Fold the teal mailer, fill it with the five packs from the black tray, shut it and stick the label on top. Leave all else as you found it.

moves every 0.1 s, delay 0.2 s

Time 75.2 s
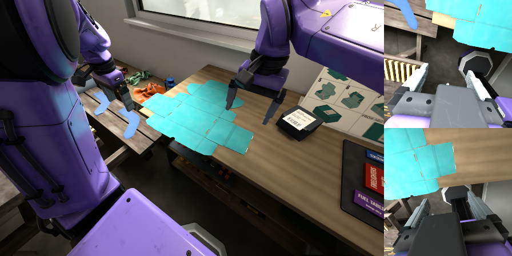C549 R539567322500600500584500445094e578525249 L434583353500600500584500445094e466503279 E533549

hold
R500498500 L500498500
R500493500e500493500 L500493500e500493500
R500486500e500486500 L500486500e500486500
R500478500e500478500 L500478500e500478500
R500471499e499473500 L500471499e500474499
R500466499e498470499 L500466499e500472498
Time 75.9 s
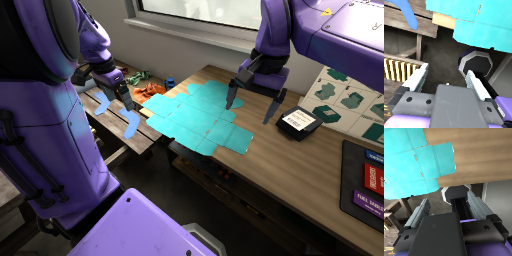C549 R539567322500600500584500445094e578525249 L434583353500600500584500445094e466503279 E533549

R500466500e498470499 L500466500e500471498
R500469500e499471500 L500469500e500471499
R500472500e500472500 L500471500e500471500
R500472500e500472500 L500472500e500471500
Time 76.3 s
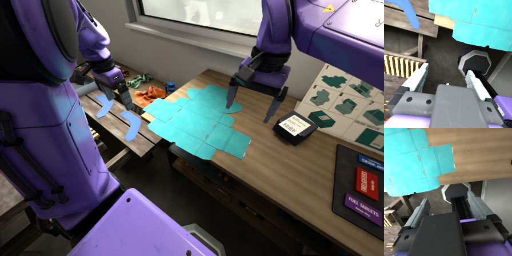C549 R539565322500600500584500446094e577523249 L434582353500600500584500445094e466502279 E533549

R500472500e500472500 L500472500e500472500
R500472500e500472500 L500472500e500472500
R500473500e500472500 L500472500e500472500
R500472500e500472500 L500472500e500472500
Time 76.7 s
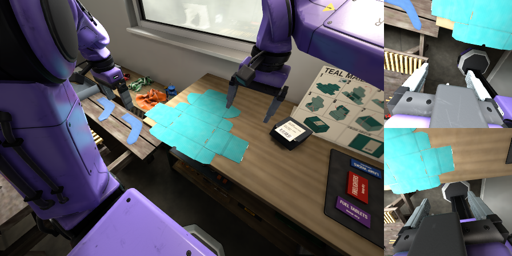C549 R539565322500600500584500445094e577523249 L434582353500600500584500445094e466502279 E533549

R500472500e501472500 L500472500e500472500
R500472500e501472500 L500473500e500472500
R500473500e501472500 L500473500e500472500
R501476500e502473500 L500476500e500472501
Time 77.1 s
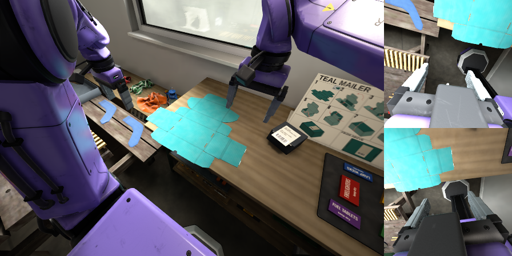C549 R539565322500600500584500446094e577523249 L434582353500600500584500445094e466502279 E533549

R501481500e503476500 L500481500e500475502
Le501483502
R500495500
hold
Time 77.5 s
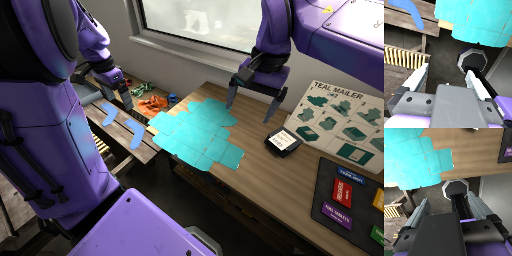C549 R539567322500600500584500445094e578524249 L434583353500600500584500445094e466503279 E533549

L500499500
hold
R500499499
R500499499
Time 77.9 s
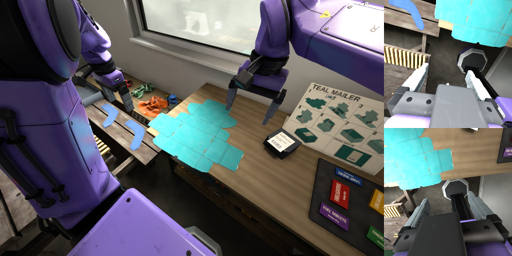C549 R539567322500600500584500445094e578525249 L434584353500600500584500445094e466503279 E533549

B502500503
B507500513
B515500530
L500500501 B523501547
R499501504 L499501502 B530502561
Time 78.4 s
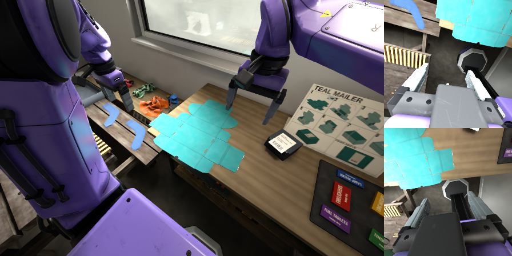C548 R539567322500600501584500445094e578525250 L434583353500600500584500445094e466503280 E533549

B535502571
B538503575
R499500500 B539503576
L499500499 B537503573
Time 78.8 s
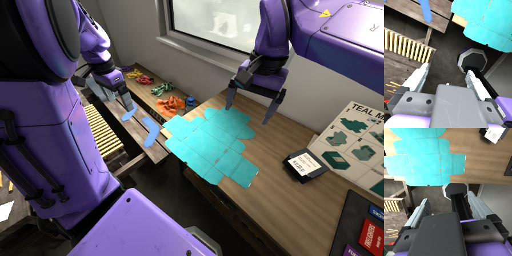C549 R539567322500600500584500446094e578525245 L434584353500600500584500445094e466503278 E533549

B533502564
B527502553
B519501538
L501498498 B510501521
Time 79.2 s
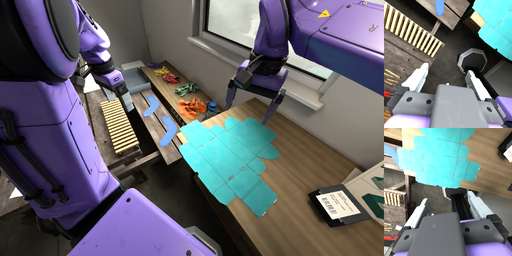C549 R539567322500600500584500446094e578525248 L434584353500600500584500445094e465503279 E533549

R501498497 L501498498
L502498498
hold
hold
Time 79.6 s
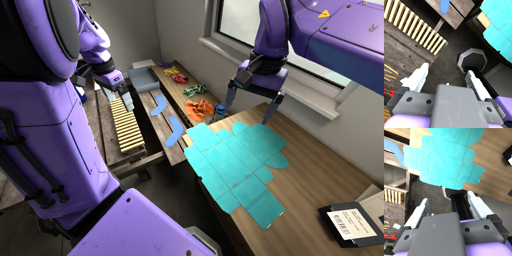C549 R539567322500600500584500445094e578525249 L434584353500600500584500445094e466503279 E533549

hold
hold
R500500499
hold
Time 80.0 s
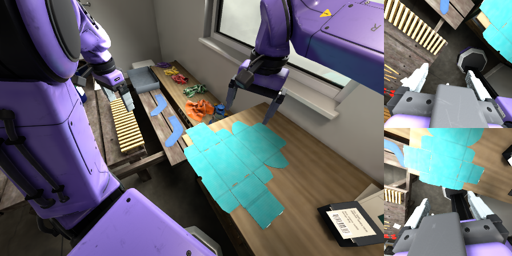C549 R539567322500600500584500445094e578525249 L434584353500600500584500445094e466503279 E533549

hold
hold
hold
E490501
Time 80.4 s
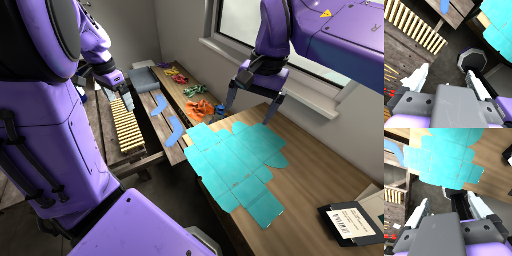C549 R539567322500600500584500445094e578525249 L434584353500600500584500445094e466503279 E533549

E465504
E431507
E402510
E389511
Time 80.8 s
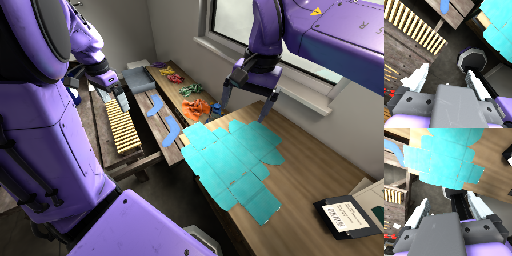C549 R530567326500600500589500454094e576524257 L422583346500600500589500454094e461503276 E527549

E398511
E426508
hold
hold
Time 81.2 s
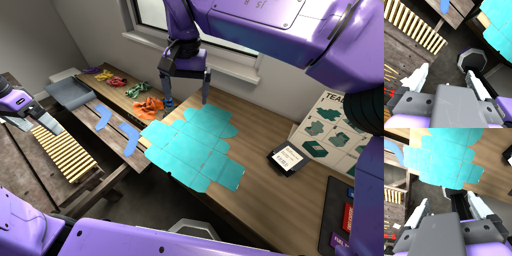C552 R488566330500600500600500494094e559524285 L382583305500600500600500494094e446502256 E504552

hold
hold
hold
hold
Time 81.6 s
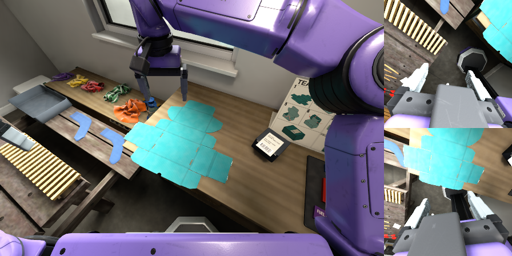C552 R482566329500600500600500500094e555523289 L377582297500600500600500500094e444502253 E500552

hold
L501501500
L502503502498502500500
L505507506495506500500
L509513510492511500500e496503513
L513519514488515500500e494505517
L518526518485520500500e492507522
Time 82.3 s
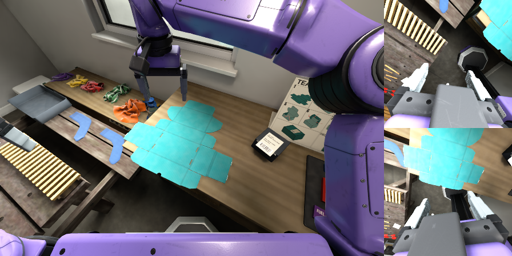C552 R482566329500600500600500500094e555523289 L379584298500600496600500495094e444503255 E500552

L522532521482524500500e491510528
L527538524480529499500e490512532
L533543527479532498500e489516536
L539548528478536497500e488519539
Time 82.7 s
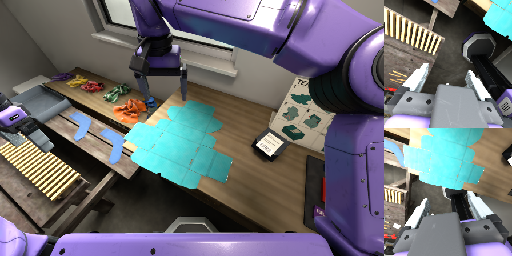C552 R482566329500600500600500500094e555523289 L385593305497598478596497471094e441505263 E500552

L545553529478539495500e487523541
L552557529479542493500e486527542
L559560528481544491500e485532542
L567561527483545489500e485536541
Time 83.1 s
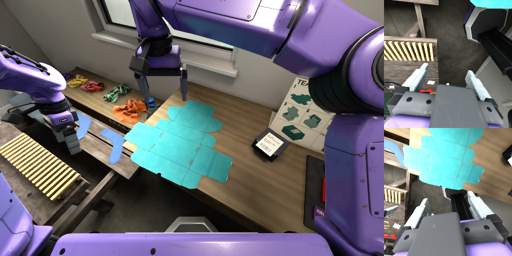C552 R482566329500600500600500500094e555523289 L398610314487590458576481438094e437512276 E500552

L574560525486545486500e485539540
L580557524489544484500e484542538
L585553523492541481500e483544535
L588546522496538479500e482546531
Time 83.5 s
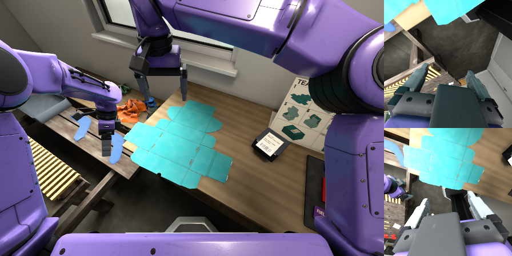C552 R482566329500600500600500500094e555523289 L420629322476584451534460415094e433524289 E500552

L589538522499535477500e482548527
L588529523503531476500e481548523
L583520525505526475500e481548519
L576511528508520475500e480547515
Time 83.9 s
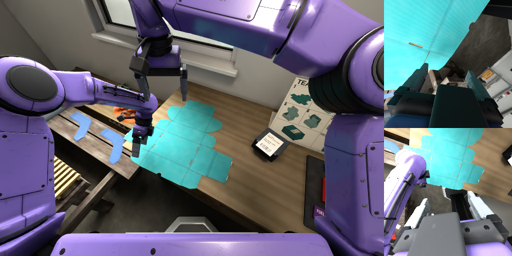C552 R482566329500600500600500500094e555523289 L448642330476587457488454412094e428540299 E500552

L566503531509515476500e480546511
L556497534511511477500e480544508
L544493536511507479500e481542505
L532490537511503481500e482537502
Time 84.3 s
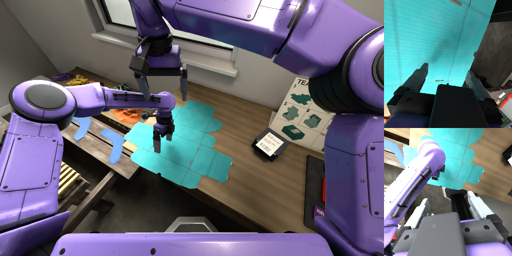C552 R482566329500600500600500500094e555523289 L468645338490594467462466414094e423551303 E500552

L521489536511500484500e483534500
L511489535510497486500e484532499
L503490533509496488500e485529498
L497492530508495490500e486525497
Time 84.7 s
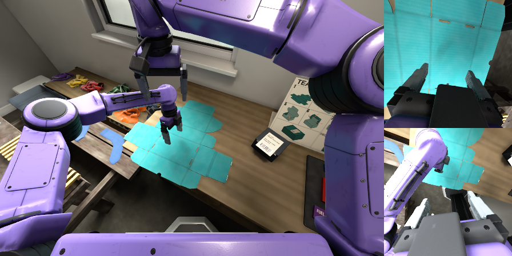C552 R482566329500600500600500500094e555523289 L479641351510597479453486413094e417566304 E500552

Re499501499 L494494525507495493500e489520496
Re499500499 L494496520505496495500e491516497
L494496515504497496500e494512498
L496498510
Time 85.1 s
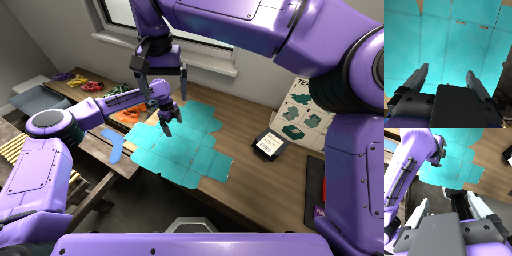C552 R482565329500600500600500500094e555523288 L478639359519597488457497410094e413573303 E500552

hold
hold
hold
hold
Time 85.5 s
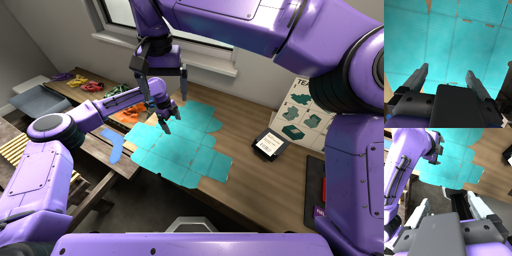C552 R482566329500600500600500500094e555523289 L477639362522597490458500409094e412575303 E500552

R501501501
R502504503502500499500
R505508506504499498500
R507514510506499497500e507504505 L500499500
R510518514509498496500e510507508
R512523517511497495500e512509510
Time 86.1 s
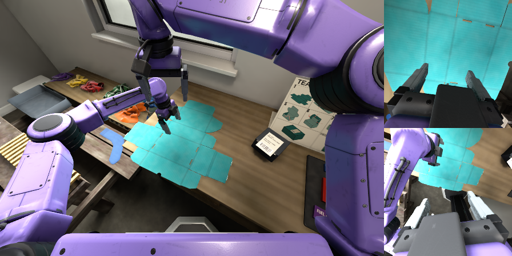C552 R483568330501600503600499501094e556523289 L477639362522597490458500409094e412575303 E500552

R514527521514495494500e514510509
R514530522517493494500e516512510
R513532523520491495500e519514511
R511532523522489496500e522516512
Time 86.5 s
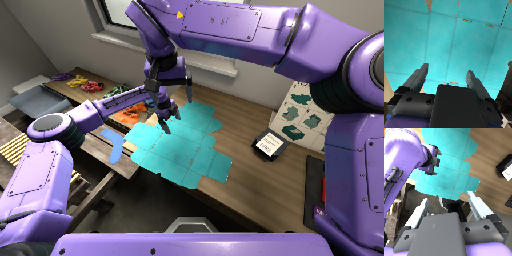C552 R487576336507598517600492505094e560527292 L477639362522597490458500409094e412575303 E500552

R507531522524486498500e524518512
R500528521527483501500e525520512
R490523517529479504500e527522512
R478515510532475509500e527524511
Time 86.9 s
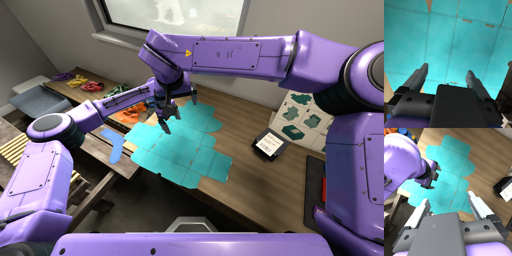C552 R490586344506590542598487516094e567532296 L477639362522597490458500409094e412575303 E500552

R467506500533471514500e528526510
R457497485533467519500e529527508
R449488466531463523500e529528507
R443478444528458527500
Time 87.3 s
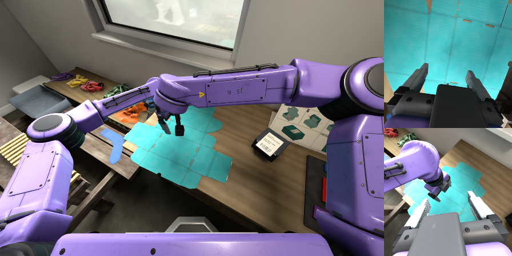C552 R483590346484573567593488536094e573538299 L477639362522597490458500409094e412575302 E500552

R438469426523455533500e525531506
R437464418514454537500e519531506
R440464421503456538500e509526506
R446470430491459534500e500522507
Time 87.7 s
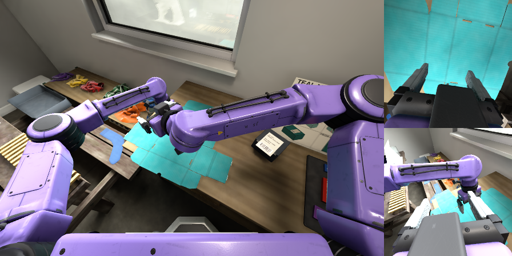C552 R463582326430535562566499575094e583549301 L477639362522597490458500409094e412575303 E500552

R453480437483460527500e492518507
R462491440478460518500e490519508
R472502441476460509500e490520508
R483514441475461500500e488519507
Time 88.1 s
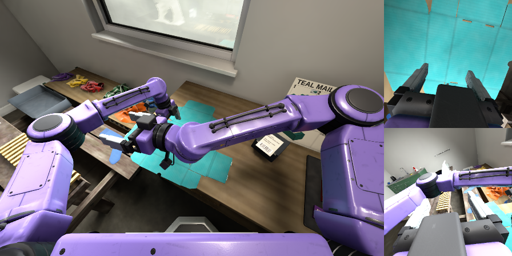C552 R447574305403512522524527593094e582555303 L477639362522597490458500409094e412575303 E500552

R493526444476463491500e487519507
R502539449479466482500e486517506
R510549456484469475500e486517506
R517558464490472469500e484514505
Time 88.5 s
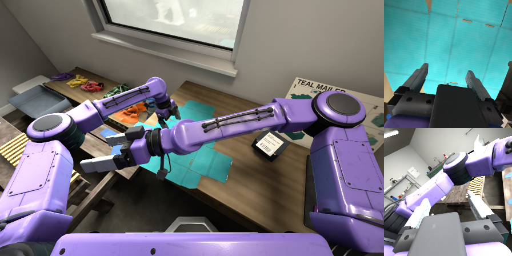C552 R443580286404516478488550586094e578560306 L477639362522597490458500409094e412575303 E500552

R524566473496476464500e483513505
R530572485503481461500e481510504
R534573497508486459500e482511504
R537572511513491459500e482509503
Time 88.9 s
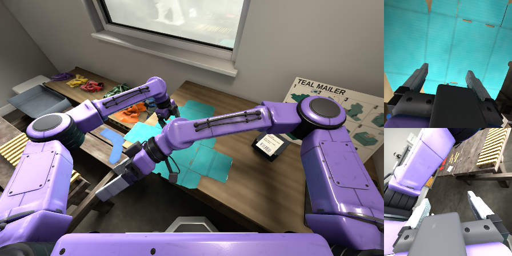C552 R449599276425544450485562577094e574565307 L477638362522597490458500409094e412575302 E500552

R538567523517496460500e482507502
R538561533520500461500e482505502
R537553541522504464500e483506502
R534544547524507467500e483504502 Le499497500
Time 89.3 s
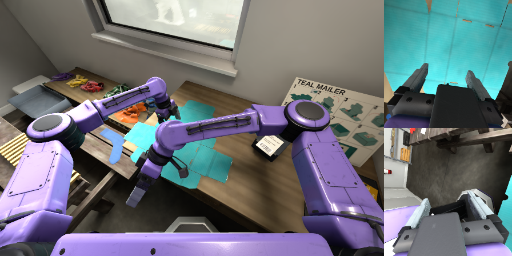C552 R461621280455578455504551586094e569568308 L477638362522597490458500409094e412575303 E500552

R532536549525509470500e484505501
R529528550525510474500e486506501
R526519549524510478500e487505500 Le499502499
R522512547523510481500e488503500 Le500503500
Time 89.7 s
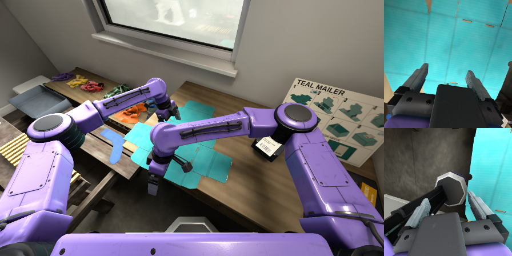C552 R472634295483597481524523594094e564571308 L477639362522597490458500409094e412575303 E500552

R519508542522510484500e488503500
R516503537519509487500e490502500
R513501531517508490500e491501500
R510500525513506493500e494502501
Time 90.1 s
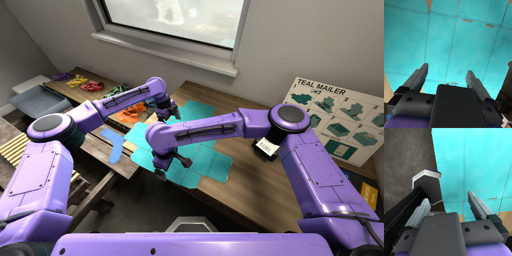C552 R478637309500600505536495593094e561572308 L477638362522597490458500409094e412575302 E500552

R507499518510504495500e495501500
R504499512506503497500e497501500
Re498500500
R501499503502501499500
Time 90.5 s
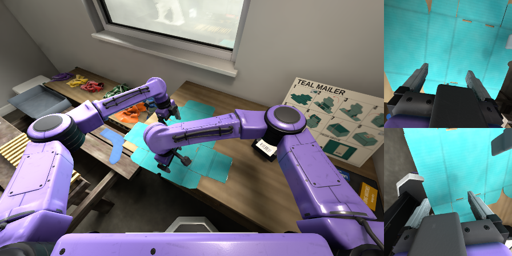C552 R481638316508598517540481590094e560573308 L477639362522597490458500409094e412575303 E500552

hold
R500500500
hold
hold
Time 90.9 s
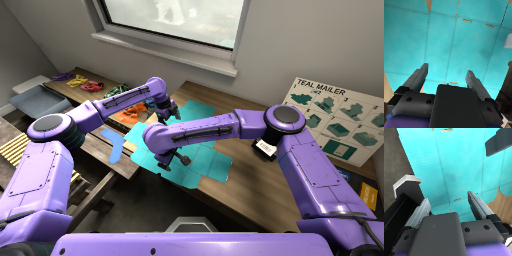C552 R481638316509598519541479589094e560572308 L477639362522597490458500409094e412575303 E500552

R495512490 L500512500
R491524480e490514499 L500524500
R488533472 L500534499
R488533472 L500533500
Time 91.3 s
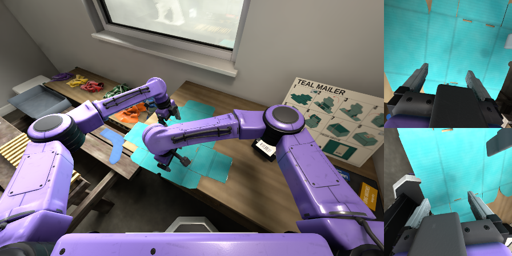C552 R480640314509598519541479589094e558573308 L476641362522597490458500409094e413577303 E500552

R490525479 L500526499
R494516486 L500516500
hold
R499503497
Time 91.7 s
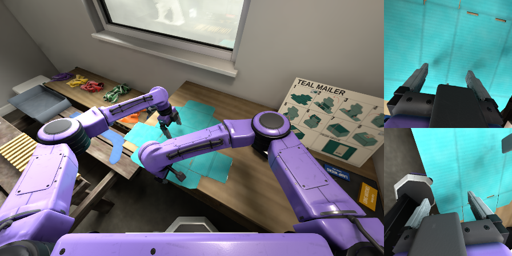C552 R477650307509598519541479589094e553578308 L477651362522597490458500409094e414581303 E500552

hold
hold
hold
R498510505502500499500e497507499 L497508503500499500500
R496519509505500498500e489513497 L494517506
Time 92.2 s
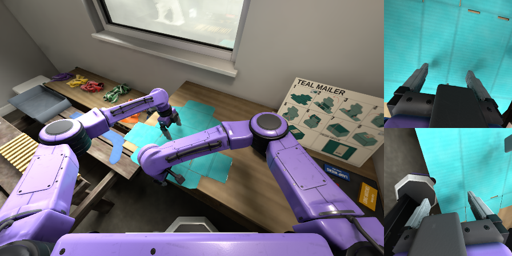C552 R476650306509598519541479589094e553579307 L477651362522597490458500409094e414581303 E500552

R497523512507499497500 L494523506
R499518511509499496500 L496522504
R502509510508500496500 L499514501
R504502509507500497500
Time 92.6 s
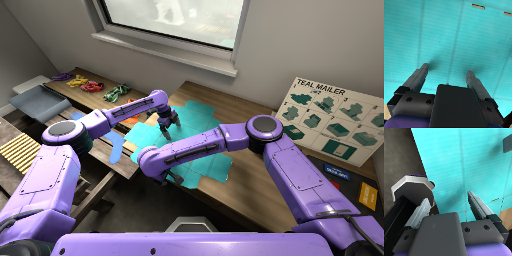C552 R476656309511597524540474588094e550582307 L475656363522597490459500409094e415583303 E500552

R504498510
R502495507
R501490505
R501484503
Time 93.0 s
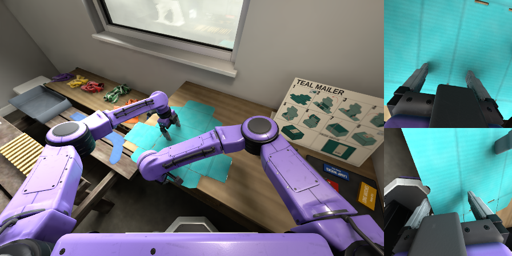C552 R476657312514594531539466586094e548581307 L475656364522597490459500409094e416583304 E500552

R501480505e505488502
R502478507e506490502
R503476510
R505475513
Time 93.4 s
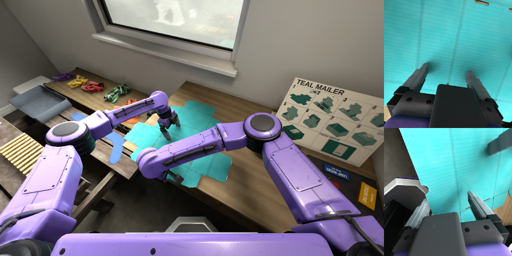C552 R477652312514594531539466586094e549577308 L475656365522597491459500409094e416583304 E500552

R507474517
R509474522
R511475529503500499500e514488502
R514479534504500498463e515491501 Le499506498
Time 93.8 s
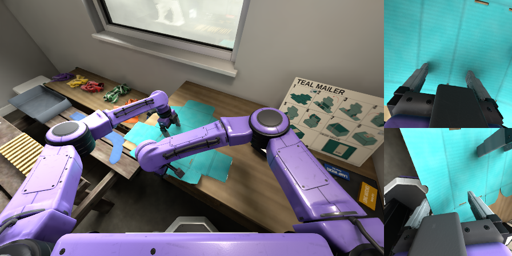C552 R478643315514594530539467586094e553572309 L475656365522597490459500409094e416583304 E500552

R516491539501501500500e518502502
R517506541496501501460e523512501
R517518540491501504473e523521501
R516527537488500505479e523529499
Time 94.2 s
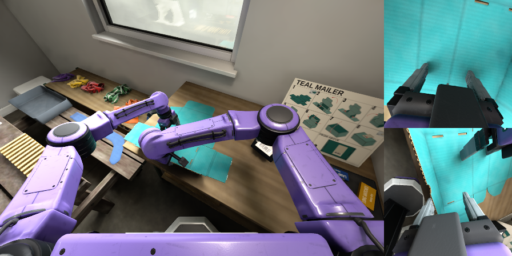C552 R482638325514594532538465586047e558572309 L475657365522597491459500409094e416584304 E500552

R514530531488500506500
R511531525489500506500
R508530518491500504500
R507529514494500502500
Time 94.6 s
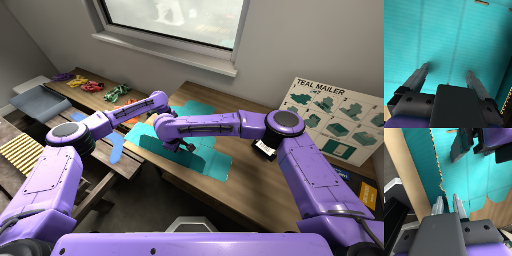C552 R487645335509598520540478589026e564580309 L475656364522597491459500409094e416584304 E500552

R506527512
hold
R504520508500501499500
hold
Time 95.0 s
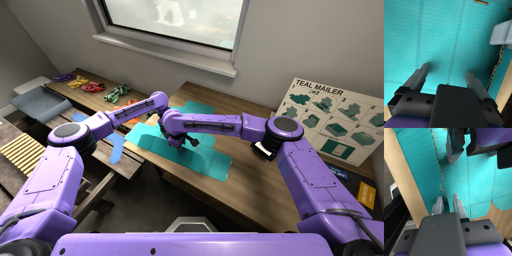C552 R488648338505599512540487591026e564583310 L475657365521597491459500409093e416585305 E500552

hold
hold
hold
hold
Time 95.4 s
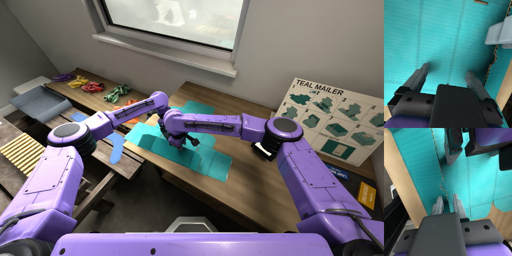C552 R488650339505599512541487591026e565584309 L475657365522597491459500409093e416584304 E500552

hold
hold
hold
hold
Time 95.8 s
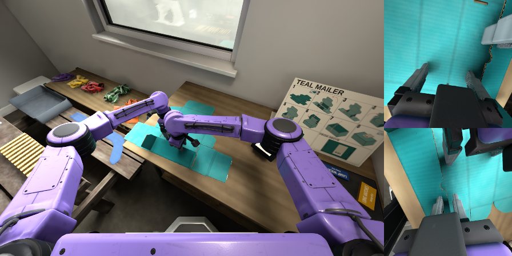C552 R488651339505599512541487590026e565584309 L475657365522597491459500409093e416584304 E500552

R499496498499500500500e502500500
R496485492498500501500e502494501
R493477483495500502500e501490502
R489475476494500503503e499487502
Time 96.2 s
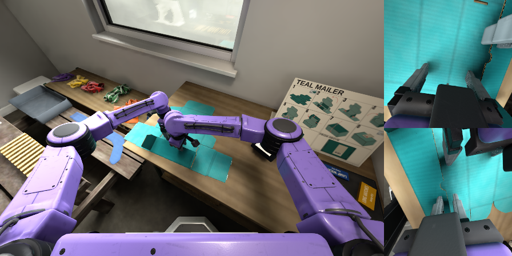C552 R488651339505599512541486590026e565584309 L475656365522597491459500409093e416584304 E500552

R487480471492500503500e499491501
R485487469492500503500e495493501 L499510500
R484494468493500502500e495499500 L499506500
R485499469495500502492 L499501500
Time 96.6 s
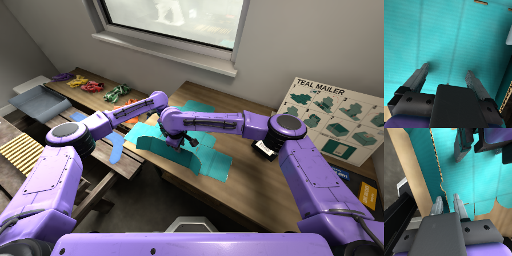C552 R485642330502600506541494591029e565580309 L475656364522597490459500409093e416584304 E500552

R488501477 L499494500
R493501487498500501500 L499488500
L500487500
L500491500
